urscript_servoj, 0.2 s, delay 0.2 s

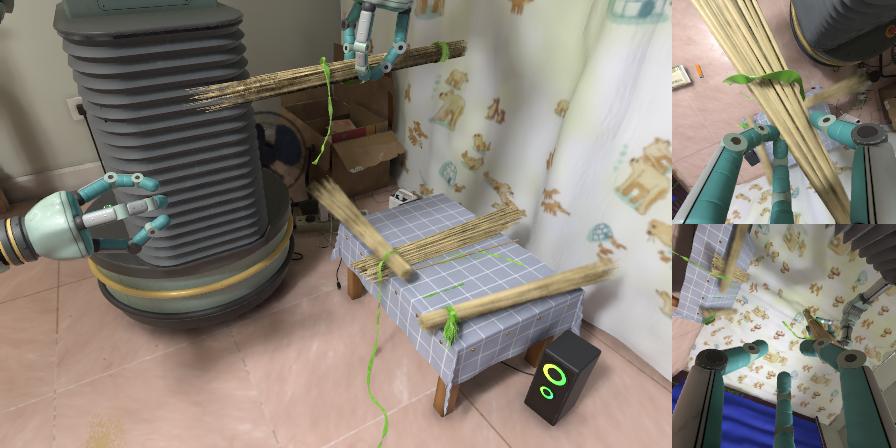R joints 29 27 -27 68 -84 97 57, 491 -93 530, -5 100 0, 1 0 100, 42, tips 0 -29 147, 25 15 147, -25 14 147. L joints 105 47 -103 95 -102 104 -161, 488 253 671, -13 -14 -98, -99 -9 14, 28, tips 0 41 147, 8 -10 147, -8 -10 147. Torso joints 25. Camera 1063 -102 834, -74 38 -56, 47 88 -2
servoj([0.5139, 0.4646, -0.4710, 1.1788, -1.4704, 1.7002, 0.9990]) # right
rq_move(180) # right
set_thumb([0.000, -0.029, 0.147]) # right
set_index([0.025, 0.015, 0.147]) # right
set_middle([-0.025, 0.014, 0.147]) # right
servoj([1.8402, 0.8277, -1.8062, 1.6625, -1.7822, 1.8219, -2.8118]) # left
rq_move(204) # left
set_thumb([0.000, 0.041, 0.147]) # left
set_index([0.008, -0.010, 0.147]) # left
set_middle([-0.008, -0.010, 0.147]) # left
set_torso([0.025])

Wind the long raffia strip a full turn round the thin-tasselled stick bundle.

rq_move(179) # right
set_index([0.026, 0.015, 0.147]) # right
servoj([1.8098, 0.8732, -1.7653, 1.6502, -1.7881, 1.7931, -2.4991]) # left
rq_move(231) # left
set_thumb([0.000, 0.012, 0.136]) # left
set_index([-0.005, 0.010, 0.135]) # left
set_middle([0.007, 0.008, 0.135]) # left
